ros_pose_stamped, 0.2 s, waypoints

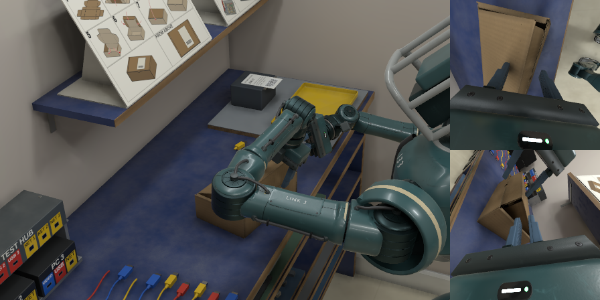R 486 -68 925, 21 97 -10, 30 4 95, 16. L 451 52 929, 34 0 -94, -94 -3 -34, 62. Base. Camera -375 1181 1851, 56 -64 -52, -77 -64 -4
right_pose: {position: {x: 0.4863, y: -0.0679, z: 0.9252}, orientation: {x: -0.183, y: -0.720, z: -0.669, w: 0.025}}
right_gripper: {position: 0.0155}
left_pose: {position: {x: 0.4507, y: 0.0519, z: 0.9291}, orientation: {x: -0.706, y: 0.687, z: -0.125, w: 0.119}}
left_gripper: {position: 0.0622}
base: {forward: 0.0000, left: 0.0000, turn_left: 0.000}

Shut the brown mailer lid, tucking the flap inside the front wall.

right_pose: {position: {x: 0.5132, y: -0.1314, z: 0.9524}, orientation: {x: -0.176, y: -0.773, z: -0.608, w: -0.042}}
left_pose: {position: {x: 0.4441, y: 0.0525, z: 0.8996}, orientation: {x: -0.705, y: 0.688, z: -0.124, w: 0.120}}
left_gripper: {position: 0.0619}
base: {forward: 0.0000, left: -0.0001, turn_left: 0.000}
